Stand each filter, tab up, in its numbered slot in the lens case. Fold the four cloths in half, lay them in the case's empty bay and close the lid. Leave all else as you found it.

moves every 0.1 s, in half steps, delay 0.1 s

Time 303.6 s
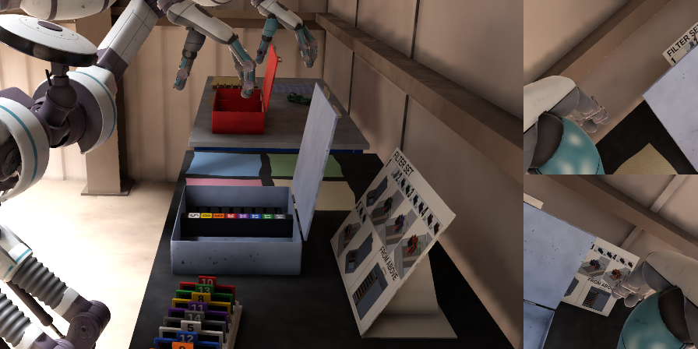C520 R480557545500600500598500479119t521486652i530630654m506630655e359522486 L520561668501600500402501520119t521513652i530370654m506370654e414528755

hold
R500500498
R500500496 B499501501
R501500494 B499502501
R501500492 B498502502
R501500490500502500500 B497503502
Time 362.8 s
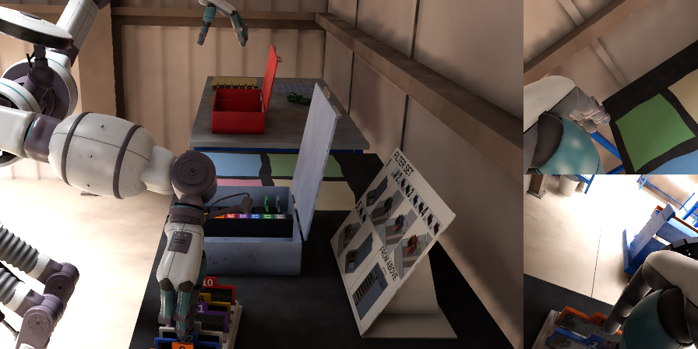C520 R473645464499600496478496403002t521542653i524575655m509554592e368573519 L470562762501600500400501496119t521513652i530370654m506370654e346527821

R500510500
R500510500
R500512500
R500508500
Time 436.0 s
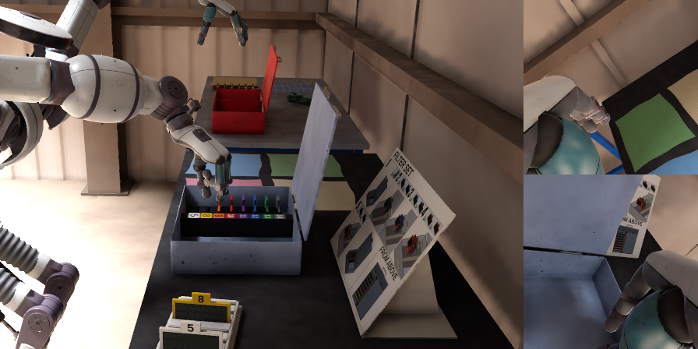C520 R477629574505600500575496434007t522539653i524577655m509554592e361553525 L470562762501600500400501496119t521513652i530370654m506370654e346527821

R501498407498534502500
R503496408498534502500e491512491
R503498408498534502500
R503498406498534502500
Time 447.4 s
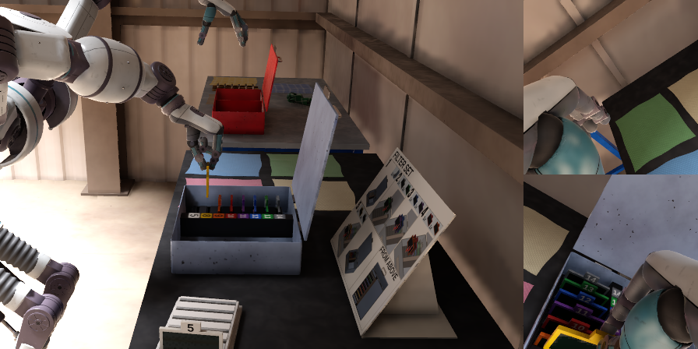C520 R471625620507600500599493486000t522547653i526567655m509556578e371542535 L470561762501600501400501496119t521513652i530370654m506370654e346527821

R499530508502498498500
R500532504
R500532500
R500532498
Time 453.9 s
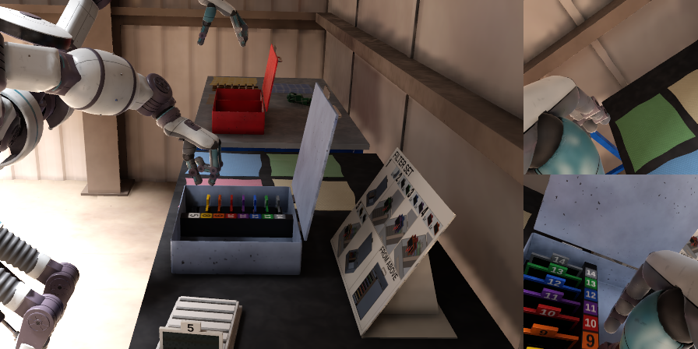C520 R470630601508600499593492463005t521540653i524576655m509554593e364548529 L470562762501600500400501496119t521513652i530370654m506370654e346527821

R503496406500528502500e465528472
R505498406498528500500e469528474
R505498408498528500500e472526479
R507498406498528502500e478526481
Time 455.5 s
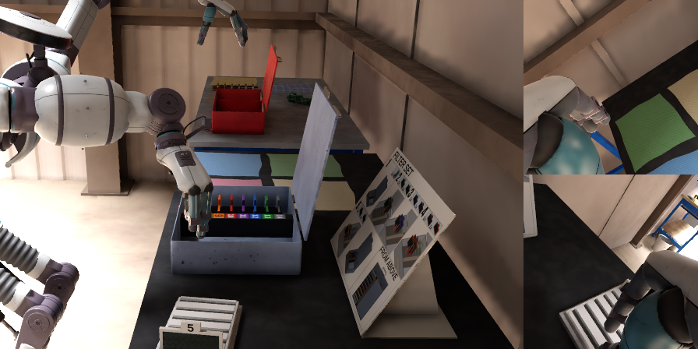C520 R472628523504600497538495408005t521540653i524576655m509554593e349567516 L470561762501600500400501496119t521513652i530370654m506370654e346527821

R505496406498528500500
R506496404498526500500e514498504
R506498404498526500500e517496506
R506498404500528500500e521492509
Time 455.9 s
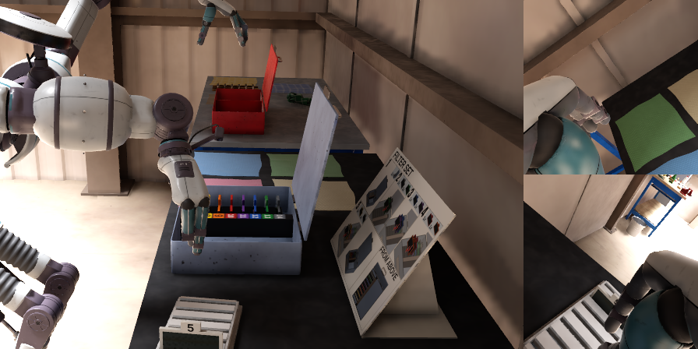C520 R473628503503600496520496402005t521540653i524576655m509554593e351566516 L470561762501600500400501496119t521513652i530370654m506370654e346528821

R505498408500528502500e527488511
R507496410498526502500e529488512
R505498422498526500500
R504500434498528500500
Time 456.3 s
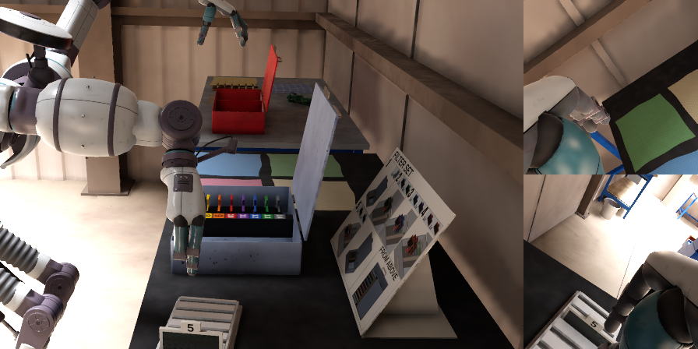C520 R474627484501600497500497400005t521540653i524576655m509554593e357564518 L470561762501600500400501496119t521513652i530370654m506370654e346527821

R504506448498524500500
R503514458498516500500
R502524464498512500500
R502532470498510500500
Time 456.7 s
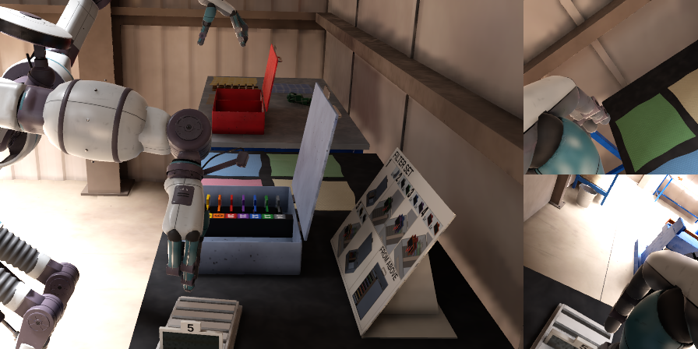C520 R474630475501600496486496401005t521540653i524576655m509554593e363563521 L470562762501600500400501496119t521513652i530370654m506370654e346527821

R502540480500510500500
R501544488500510500500
R500542496500510500500
R500534500498508500500
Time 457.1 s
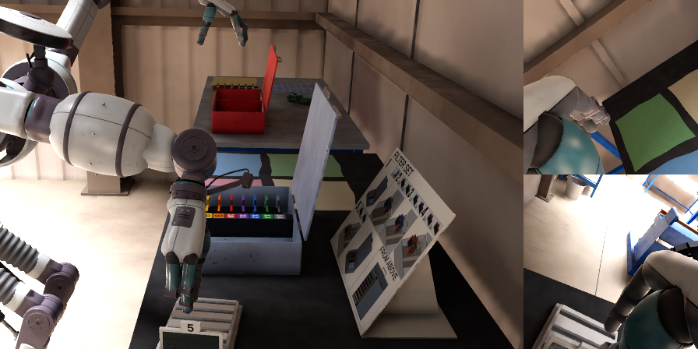C520 R474639472500600496479497402005t521540653i524576655m509554593e367565522 L470561762501600501400501496119t521513652i530370654m506370654e346527821

R500520500
hold
hold
hold
hold
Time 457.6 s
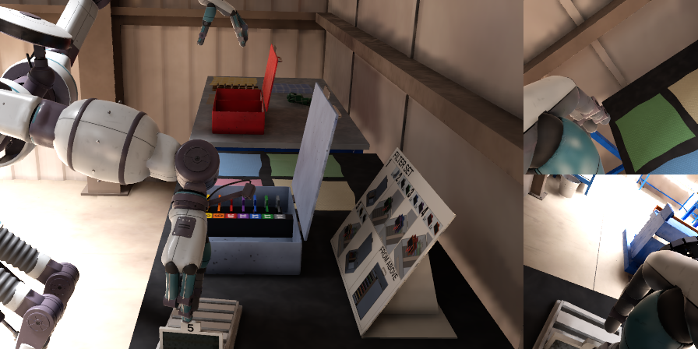C520 R474641472500600496478496403005t521540653i524576655m509554593e368566522 L470561762501600500400501496119t521513652i530370654m506370654e346527821

R500502500
R500506500
R500510500
R500512500
R500512500
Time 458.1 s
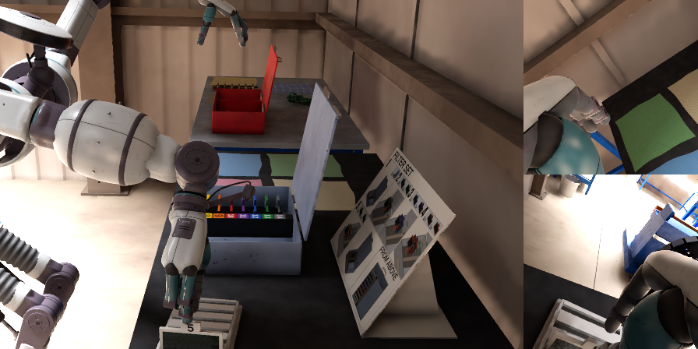C520 R474642472500600496478496403005t521540653i524576655m509554593e368566522 L470561762501600500400501496119t521513652i530370654m506370654e346527821

R500510500
R500510500502502502500
R500510500e504512498
R500510500500500500500e500510496
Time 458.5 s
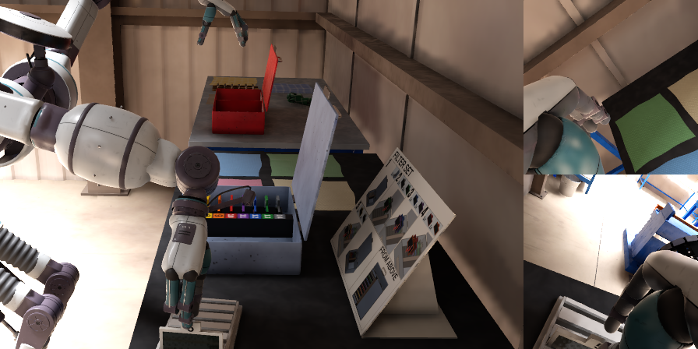C520 R474645472499600496477496403005t521540653i524576655m509554593e369567522 L470561762501600500400501496119t521513652i530370654m506370654e346527821

R500512500
R500510500
R500512500
R500510500
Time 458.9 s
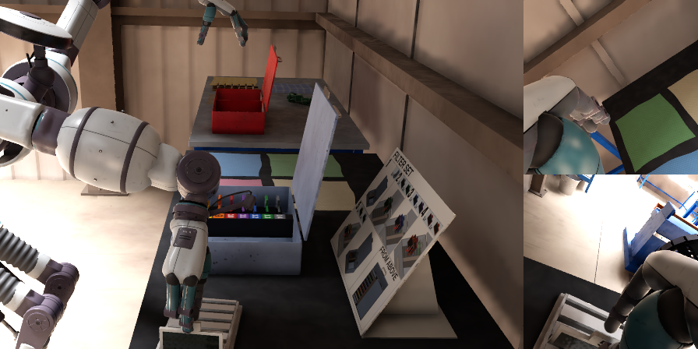C520 R474647472500600496477496403005t521540653i524576655m509554593e369568521 L470561762501600500400501496119t521513652i530370654m506370654e346527821

hold
hold
hold
Rt500503500i500497500
Rt500505500i500495500
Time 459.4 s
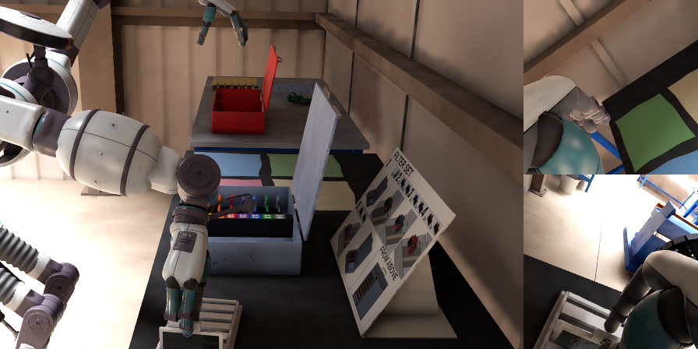C520 R474648472500600496477496403005t521540653i524576655m509554593e369568521 L470561762501600500400501496119t521513652i530370654m506370654e346527821

hold
Rt500504500i501495500
Rt500504500i501495500
Rt500504500i501495500
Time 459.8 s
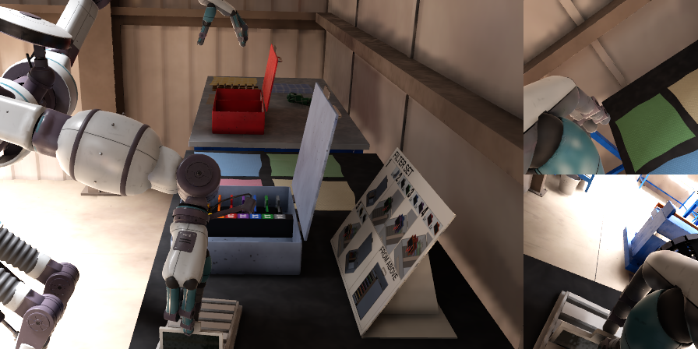C520 R474648472500600496477496403000t521545653i524570655m509554593e369568521 L470561762501600500400501496119t521513652i530370654m506370654e346527821

Rt500502499i500497499
Rt501508497i501491496m500500497
Rt502515494i503485494m500499496
Rt502517494i503484494m500500496
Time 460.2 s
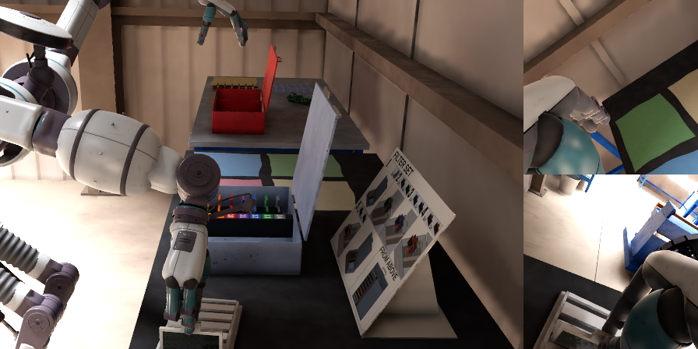C520 R474648472500600496477496403000t521546653i525568655m509554592e369568521 L470561762501600500400501496119t521513652i530370654m506370654e346527821

Rm500500496
Ri502484494m500500496
Rm500500496
Rm500500496
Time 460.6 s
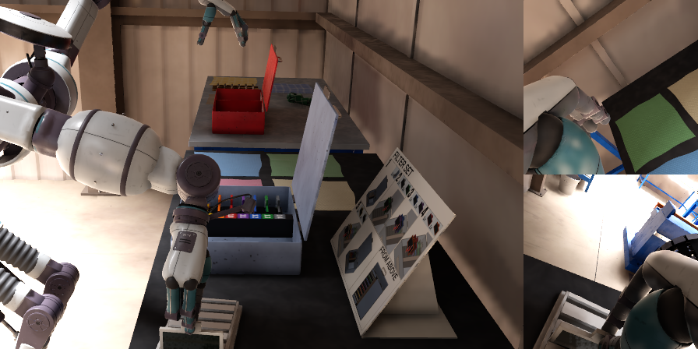C520 R474648472500600496477496403000t522547653i525568655m509554586e369568521 L470561762501600500400501496119t521513652i530370654m506370654e346527821

hold
R500496500m500500496
R500490500
R500482500
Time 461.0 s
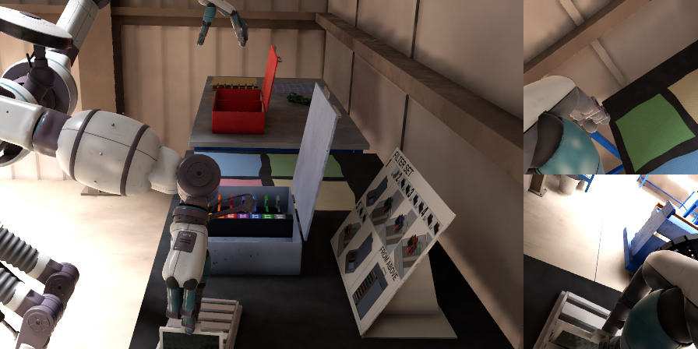C520 R474648472500600496477496403000t521547653i525568655m509554581e369568521 L470561762501600500400501496119t521513652i530370654m506370654e346527821

R500478500m500501498
R500476500
R500478500
R500476500
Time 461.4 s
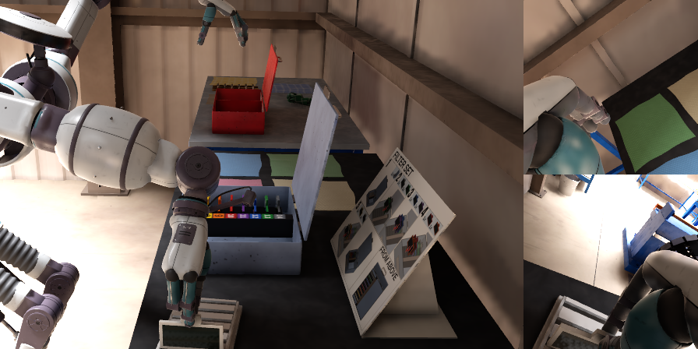C520 R474643472500600496477496403000t521547653i525568655m509555579e369566522 L470561762501600500400501496119t521513652i530370654m506370654e346527821

R500472500
R500462502
R500450502
R500438500
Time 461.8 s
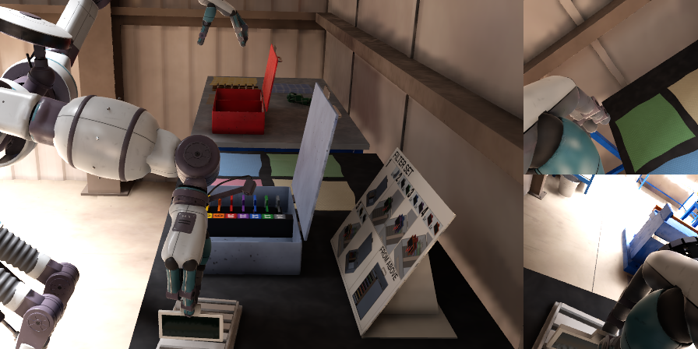C520 R474638472500600496477496403000t521547653i525568655m509555579e368565522 L470561762501600500400501496119t521513652i530370654m506370654e346527821

R502432502e495480507
R499436508500500502500e497484506
R499446522500496502500
R497460538500488500500
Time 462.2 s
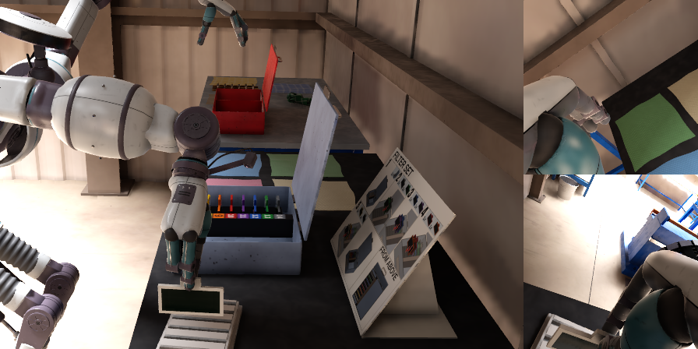C520 R474623473499600496478496403000t521547653i525568655m509555579e366560523 L470561762501600500400501496119t521513652i530370654m506370654e346527821

R495478558500478500500
R491492571502472500500
R492500582502468500500
R493502588502466500500
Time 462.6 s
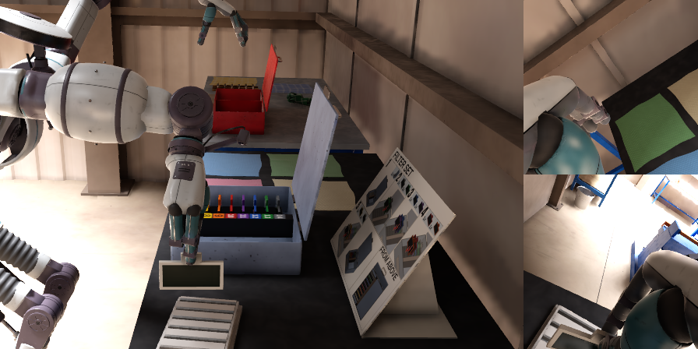C520 R473619486500600496494496400000t521547653i525568655m509555578e358559521 L470561762501600500400501496119t521513652i530370654m506370654e346527821

R493502592502466502500e464516483
R491502592502468500500e468520484
R491502592502468500500e471516486
R491502592502468500500e477518487
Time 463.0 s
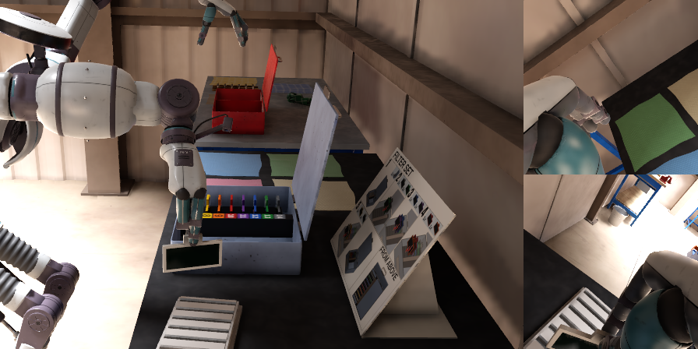C520 R472620505501600496518496402000t521547653i525568655m509555578e351563518 L470562762501600500400501496119t521513652i530370654m506370654e346528821

R493500592502468500500
R493502590502468500500
R493500590502466500500
R491502592504466500500
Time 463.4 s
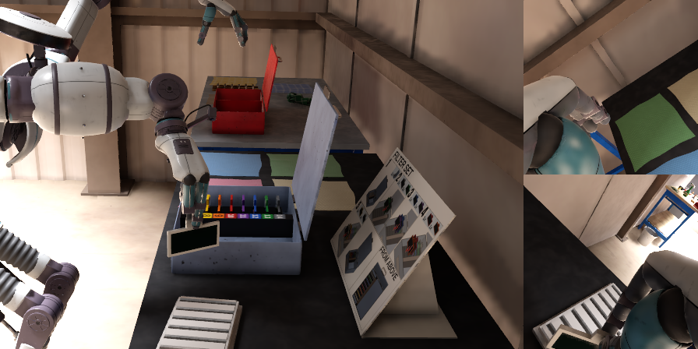C520 R471620523502600496540496408000t521547653i525568655m509555578e347565516 L470561762501600500400501496119t521513652i530370654m506370654e346527821

R491502592504468502500
R491502590504468502500
R493500590502468500500t504516495e500506498
R493500592502466500500
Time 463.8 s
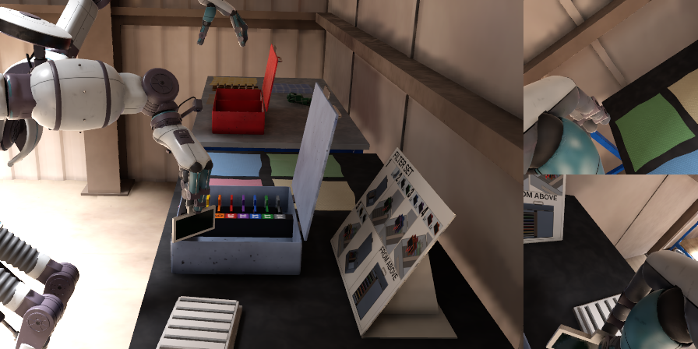C520 R469620540501600497558497419000t521547653i525568655m509555578e347564516 L470561762501600501400501496119t521513652i530370654m506370654e346527821

R493502590502466500500
R493500590504468500500
R491502590504468500500
R491502592502468500500
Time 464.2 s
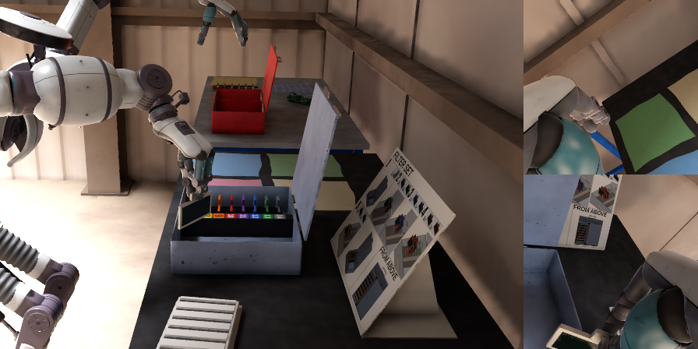C520 R468620561502600498577497437000t522548653i525568655m509555578e348562517 L470561762501600501400501496119t521513652i530370654m506370654e346527821

R493502592502468500500
R494500586504466500500
R495500576504466500500
R494502568504470500500
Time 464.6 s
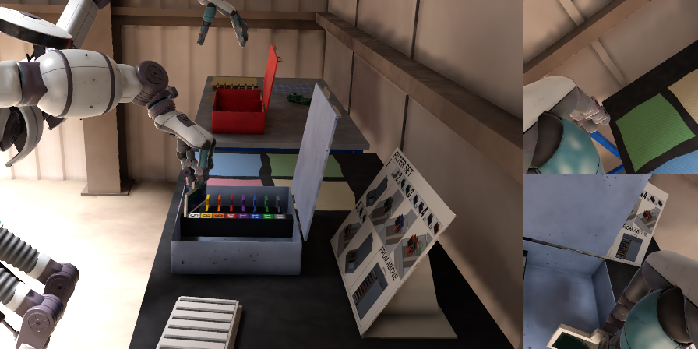C520 R467620580502600499590498457000t522548653i525568655m509555578e351558520 L470562762501600501400501496119t521513652i530370654m506370654e346527821

R494502564502476500500e517492508
R494502564502482500500e521484513
R496502566502488500500
R496504570502490500500
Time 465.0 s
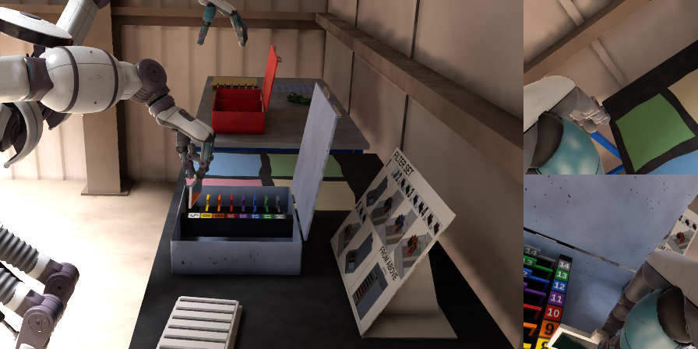C520 R466621594502600499596498472000t522548653i525568655m509555578e355553523 L470561762501600501400501496119t521513652i530370654m506370654e346527821

R496504570502490500500
R494504570502490500500
R494504568502490500500
R494506564502490500500
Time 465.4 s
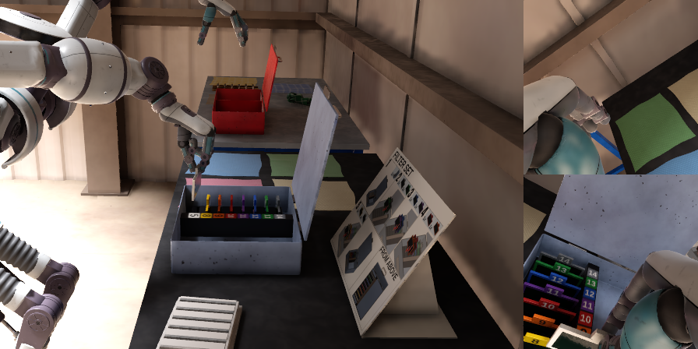C520 R465622608502600500598498479000t522548653i525568655m509555578e362545530 L470561762501600501400501496119t521513652i530370654m506370654e346527821

R495510556502488500500
R495516544502490500500
R496520530
R498524520
